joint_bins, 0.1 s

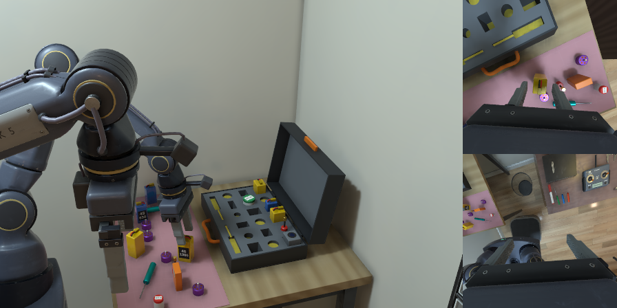R joints -81 16 -85 66 -5 111 -5, 366 -254 1255, 0 0 -100, 0 -100 0, 110. L joints 20 23 16 112 -35 40 -1, 449 260 885, 16 -6 -98, -34 -94 0, 51. Torso joints 479. Base. Camera 444 -771 1669, 10 87 -47, 99 -12 0

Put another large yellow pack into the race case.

128 128 128 128 128 128 128 255 128 130 127 128 126 126 129 48 128 128 128 128
